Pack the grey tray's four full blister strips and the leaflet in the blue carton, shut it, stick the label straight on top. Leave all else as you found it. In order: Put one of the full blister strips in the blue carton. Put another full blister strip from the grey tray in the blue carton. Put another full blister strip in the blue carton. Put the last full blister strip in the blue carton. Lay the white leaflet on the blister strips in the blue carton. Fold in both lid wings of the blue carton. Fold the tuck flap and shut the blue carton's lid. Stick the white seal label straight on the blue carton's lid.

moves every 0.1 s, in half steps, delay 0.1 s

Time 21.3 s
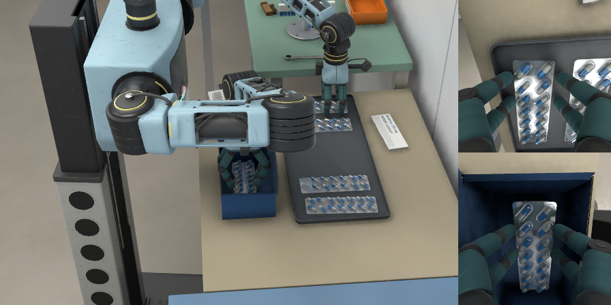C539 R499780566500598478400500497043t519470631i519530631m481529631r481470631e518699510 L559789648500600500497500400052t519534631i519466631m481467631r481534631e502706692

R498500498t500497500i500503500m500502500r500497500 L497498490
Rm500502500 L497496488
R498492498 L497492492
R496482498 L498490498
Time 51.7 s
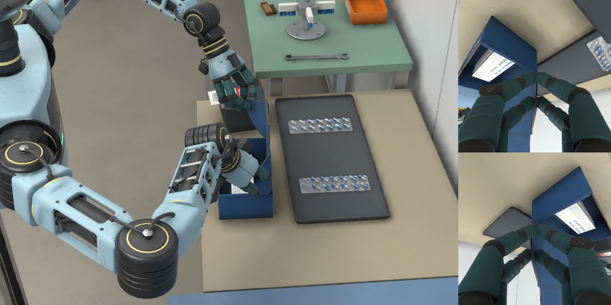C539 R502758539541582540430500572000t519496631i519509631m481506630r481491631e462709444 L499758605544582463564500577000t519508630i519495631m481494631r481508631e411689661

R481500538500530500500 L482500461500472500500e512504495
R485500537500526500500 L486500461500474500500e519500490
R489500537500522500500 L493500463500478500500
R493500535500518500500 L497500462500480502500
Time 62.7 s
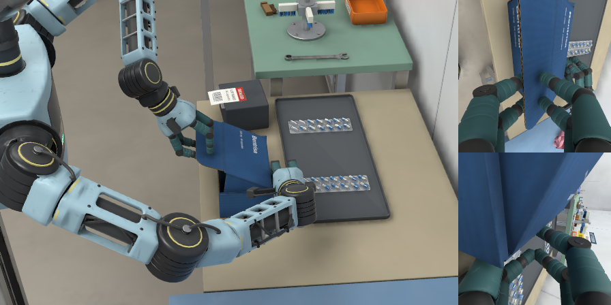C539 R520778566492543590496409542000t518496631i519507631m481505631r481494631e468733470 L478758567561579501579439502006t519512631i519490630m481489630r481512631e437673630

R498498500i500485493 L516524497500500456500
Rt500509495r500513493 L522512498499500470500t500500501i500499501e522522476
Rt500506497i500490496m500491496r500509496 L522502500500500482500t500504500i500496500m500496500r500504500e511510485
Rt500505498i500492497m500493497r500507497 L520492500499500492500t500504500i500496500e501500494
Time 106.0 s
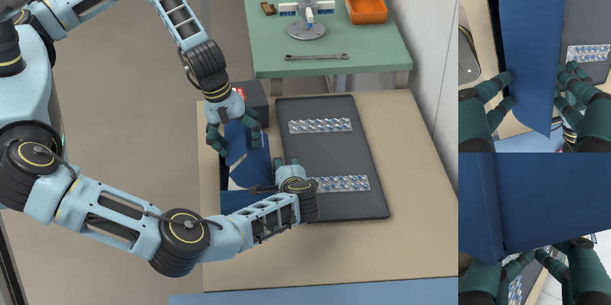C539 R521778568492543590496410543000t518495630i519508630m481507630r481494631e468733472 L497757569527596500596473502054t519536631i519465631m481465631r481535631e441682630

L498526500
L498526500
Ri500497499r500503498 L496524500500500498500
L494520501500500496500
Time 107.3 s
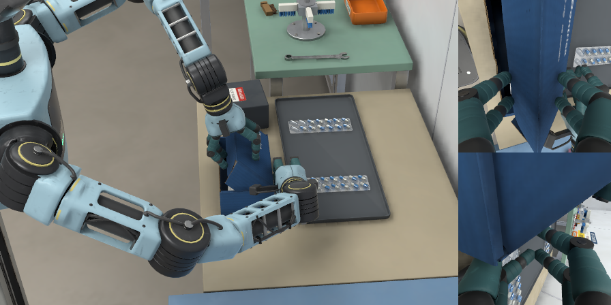C539 R521778568492543590496410543000t518495630i519508630m481507630r481493630e468733472 L496765569528596501596472502055t519536631i519464631m481464631r481536631e443684629

L486518501500502502500
L484518501499502512500
L484514501500500524500
L486514501499500534500t500500501
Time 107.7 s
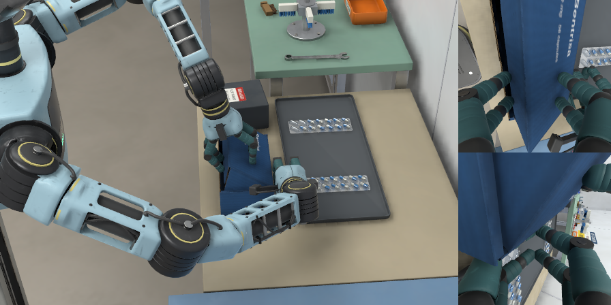C539 R521778568492543590496410543000t518495630i519508630m481507630r481493630e468733472 L494767569523597500597477501055t519536631i519464631m481464631r481536631e443686629

L486516501499500538500r500499500
L488520499499500534500
L488522499500500524500t500499500
L490520499499500514500
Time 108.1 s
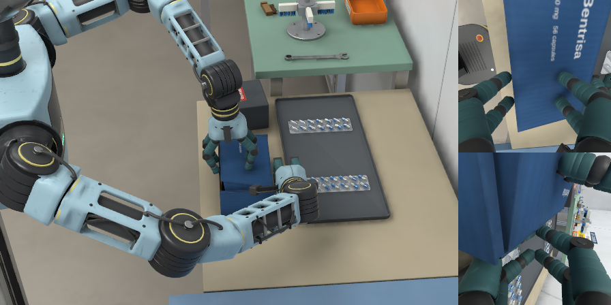C539 R521778568492543590496410543000t518495630i519508630m481507630r481493630e468733472 L492770569503600500600497502056t519537632i519464631m481464631r481536631e445691627

L492514501
R504498500 L494502503
R512496497498502500500 L496488504t500494500i500506500m500506500r500494500
R525486484490502499500 L493468515t500488500i500512500m500512500r500488500
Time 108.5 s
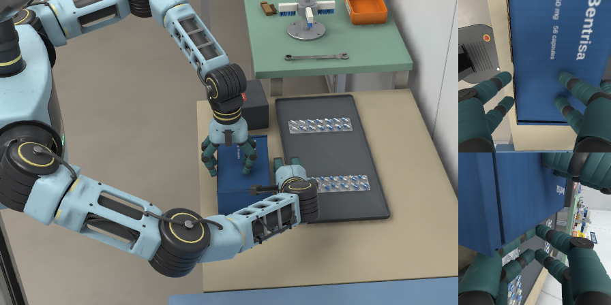C539 R522778568492543590496410543000t518495630i519508630m481507630r481493630e468733473 L491771569500600500600500501054t519535631i519465631m481465631r481535631e446692626

R531474467480504500500 L489454531t500488500i500512500m500512500r500488500
R516456458466504499500i500496499 L481448560t500488500i500512500m500512500r500488500e468466549
R490442459454506498500 L472450589t500497499i500504499m500504499r500496499
R451428468442506497500 L464462614t500493498i500510498m500510498r500490498
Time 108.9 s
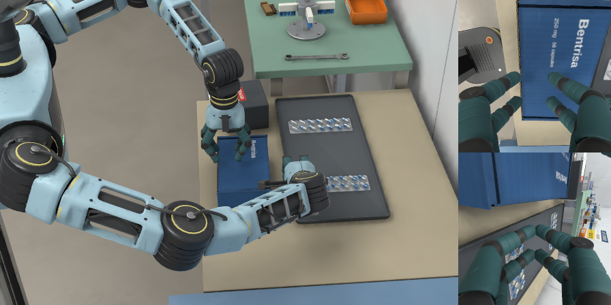C539 R526774563494554584497416554000t518495630i519508630m481507630r481493630e470728471 L489765575500600500600500501029t519522632i519477631m481477631r481523631e443688631

R424422479438508498500e510372457 L460476630t500498500i500502500m500502500r500498500
R421434487447508497500e506386473 L456488639501498494500t500494499i500507499m500507499r500493499
R435452492462506497500e501414490 L457498643503496484500t500500501i500500501m500500501r500501501
R461474494 L455506641505494463500t500497499i500504499m500505499r500495499
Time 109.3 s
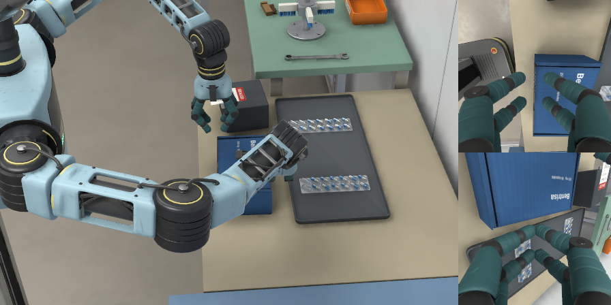C539 R516762558499578562498438578000t518495630i519508631m481507630r481493630e472708463 L483760597503600499600497502019t519518630i519482630m481482630r481517630e430685647

R482488496490500501500 L454512637507490445500t500502501i500498501m500498501r500502501
R492496499 L456518633507486425500e306578594
Re505502506 L459520626508484415500i500498501e285612570
L470524615506484417500t500501500e296610535
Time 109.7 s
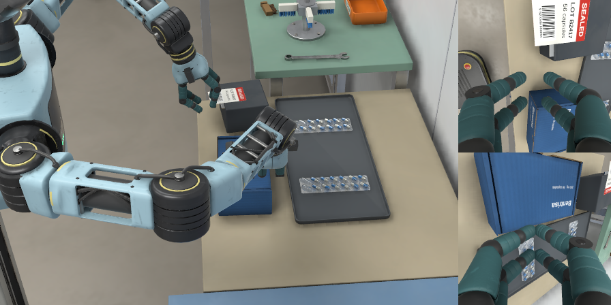C539 R512760558499582557499443582000t518495630i519508631m481507630r481493630e472702462 L476763624541591504591458508021t519519631i519481631m481482631r481518631e394697668

L479526602507486427500e332582507
L491524573507490449500e393544494
L496520545505494469500e445520493
L500512522503498484500e480506496
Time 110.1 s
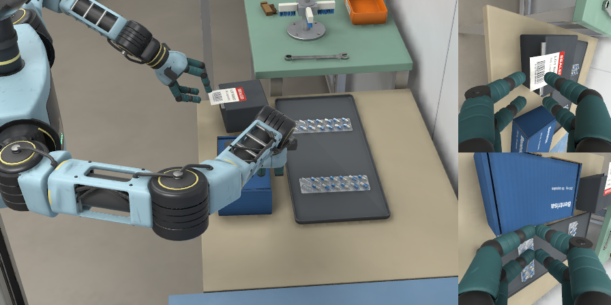C539 R512760558499582557499443582000t518495630i519508631m481507630r481493630e472702463 L474767638569572511571430512022t519519631i519481631m481481631r481519631e371708668

hold
L498502502502500498500
hold
hold
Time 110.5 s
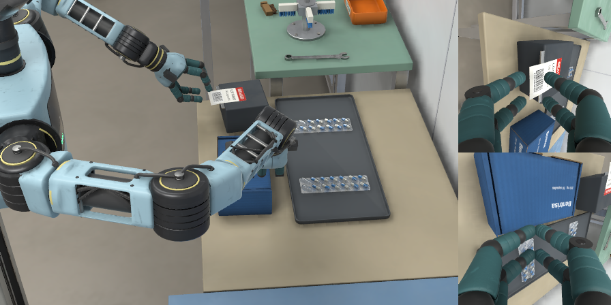C539 R512760558499582557499443582000t518495630i519508631m481507630r481493630e472702463 L474768640571569512568428512022t519519631i519481631m481481631r481519631e370708668

L502502498
L508506497500502500500
L514514497500504500500
L520518496
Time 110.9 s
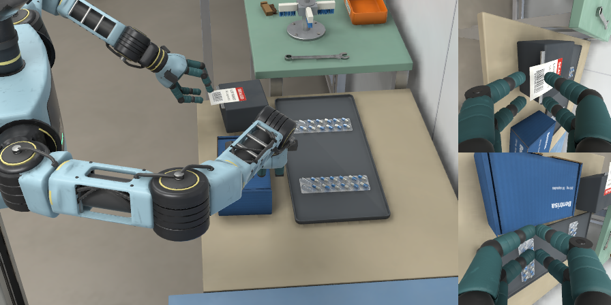C539 R512760558499582557499443582000t518495630i519508631m481507630r481493630e472702463 L475769639571570511569428511022t519519631i519481631m481481631r481519631e372707668

L522520498500504500500
L522520498
L516516499
Ri500497499 L510510499
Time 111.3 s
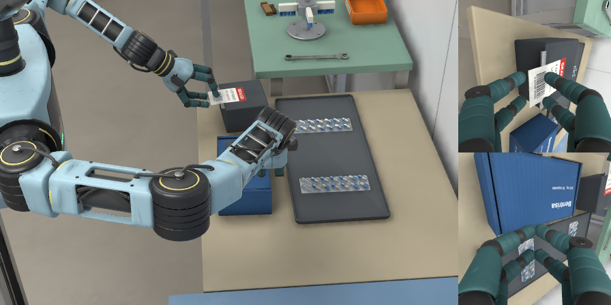C539 R512760558499582557499443582000t518495630i519508631m481507630r481493630e472701463 L479773639571570510569428510022t519519631i519481631m481481631r481519631e378707669

L504504498
Ri500497498
hold
Lt500495500i500505500m500505500r500495500
Ri500497499
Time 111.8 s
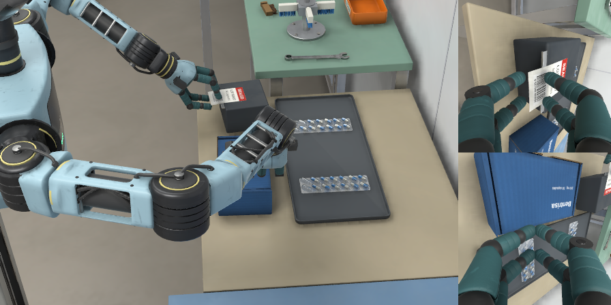C539 R512760558499582557499443582000t518495630i519508630m481507630r481493630e472701463 L480774639571570510569428510022t519519631i519481631m481481631r481519631e379706669

Lt500495500i500505500m500505500r500495500
Lt500495500i500505500m500505500r500495500
Lt500495500i500505500m500505500r500495500
Lt500495500i500505500m500505500r500495500
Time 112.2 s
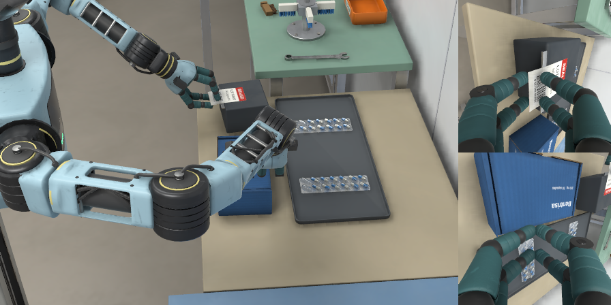C539 R512760558499582557499443582000t518495630i519508630m481507630r481493630e472702463 L480774639571570510569428510009t519513631i519487631m481487631r481513631e379706669

Lt500495500i500505500m500505500r500495500
Lt500500499i500505500m500505500r500497500
Lt500501500i500505500m500505500r500500499
Lt500497499i500503498m500504498r500495498
